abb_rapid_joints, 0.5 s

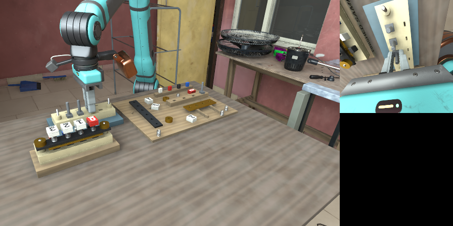R joints 59 12 96 0 72 -134, 420 -605 62, 0 0 -100, -97 26 0, 16. Camera 1017 -971 402, -55 69 -47, 77 64 5
MoveAbsJ [59.3,11.7,96.0,0.0,72.1,-134.5], vmax, fine, tool0;
g_MoveTo 16.5;

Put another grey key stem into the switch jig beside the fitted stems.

MoveAbsJ [59.3,11.8,96.3,0.0,71.8,-134.4], vmax, fine, tool0;
g_MoveTo 28.5;
